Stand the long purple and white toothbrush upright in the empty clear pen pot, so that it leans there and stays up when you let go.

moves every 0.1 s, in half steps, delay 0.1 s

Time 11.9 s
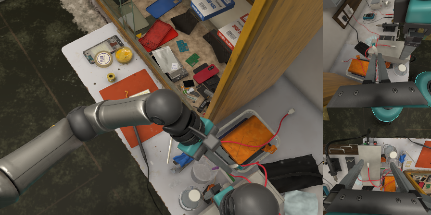C566 R543667259500600499448501585080e536621194 L549657285567567467444516419005e459662312

hold
L500526508497496500500
L499556516494490497500
L498584517493488496500
L498596514494490497500
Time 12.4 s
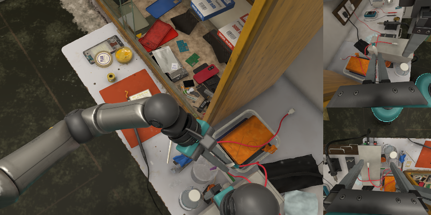C566 R543667259500600499448501585080e536621194 L549668288570565469449514415005e453670312

L500588508
L500570503
L500550500500498500500
L500532500
L500516500
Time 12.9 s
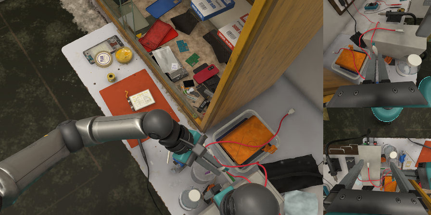C566 R543667259500600499448501585080e536621194 L549685289571564470451513414005e447680309

L500508500
hold
L500500500500500500519
L500500500
hold
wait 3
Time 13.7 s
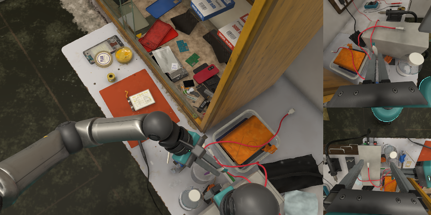C566 R543667259500600499448501585080e536621194 L549686289571564470452513414006e446680308

hold
hold
L497498500500500500540
L486486506500500500540
L469472513500500500540
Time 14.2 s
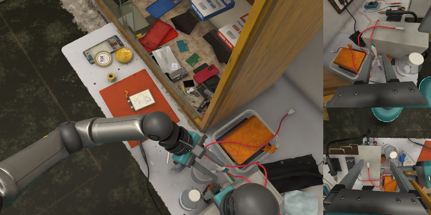C566 R543667259500600499448501585080e536621194 L548686289571564470451513414037e446680309

L453452522500500500538
L442438525
L447438522e475470534
L461450516
L481470509
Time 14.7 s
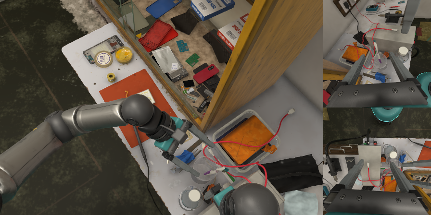C566 R543668259500600499448501585080e536621194 L534671295571564470452513413080e439674317

R500500500 L494490503
hold
hold
hold
hold
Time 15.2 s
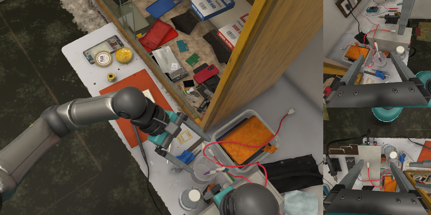C566 R542667259500600499448501585080e536621194 L534669295571564470452513414080e438673317

L500500500
hold
hold
hold
hold
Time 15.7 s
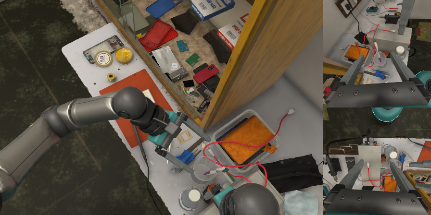C566 R543668259500600499448501585080e536621194 L534669295571564470452513414080e438673317

done
